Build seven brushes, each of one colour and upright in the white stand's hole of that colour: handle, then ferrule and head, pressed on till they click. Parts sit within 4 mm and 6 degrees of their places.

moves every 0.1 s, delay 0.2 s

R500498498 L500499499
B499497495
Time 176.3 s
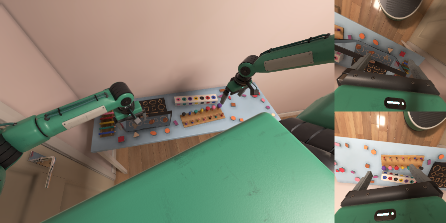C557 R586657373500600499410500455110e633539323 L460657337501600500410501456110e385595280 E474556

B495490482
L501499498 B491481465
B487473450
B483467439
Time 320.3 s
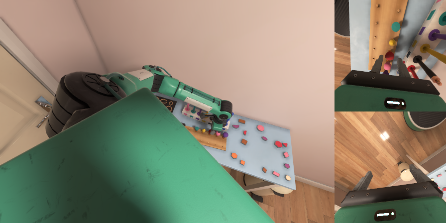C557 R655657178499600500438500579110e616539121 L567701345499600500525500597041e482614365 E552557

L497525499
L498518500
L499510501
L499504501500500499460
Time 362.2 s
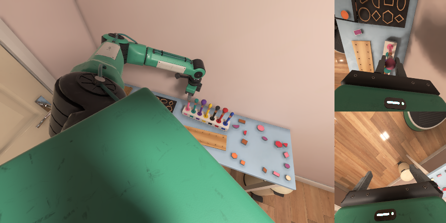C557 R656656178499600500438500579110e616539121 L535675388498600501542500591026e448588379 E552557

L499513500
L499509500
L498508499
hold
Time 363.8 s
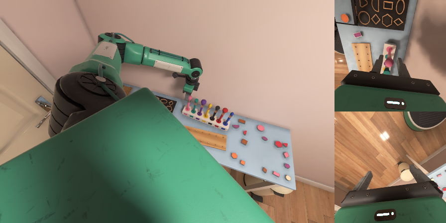C557 R656657178499600500438500579110e615539121 L530672390498600501542500591043e443585378 E552557

L484471503
L492486501
hold
hold
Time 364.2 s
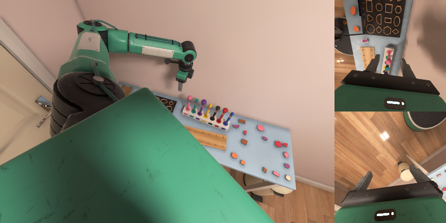C557 R656656178499600500438500579110e616540121 L521654393499600501542499591060e433576378 E552557

hold
hold
L499499499
hold
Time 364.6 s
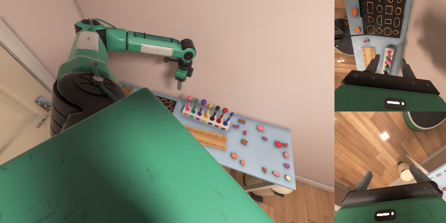C557 R656656178499600500438500579110e616539121 L521653393498600501542500591060e432575378 E552557

hold
hold
hold
hold
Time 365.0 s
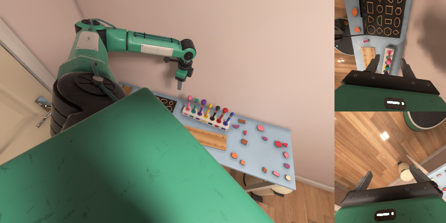C557 R656656178499600500438500579110e616540121 L521653393498600501542500591060e432575378 E552557

hold
hold
hold
hold
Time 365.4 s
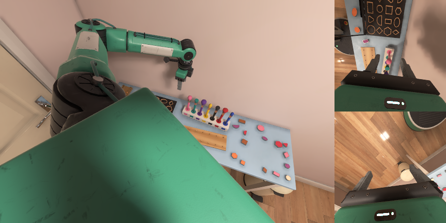C557 R656656178499600500438500579110e616539121 L521653393498600501542500591060e432575378 E552557

done
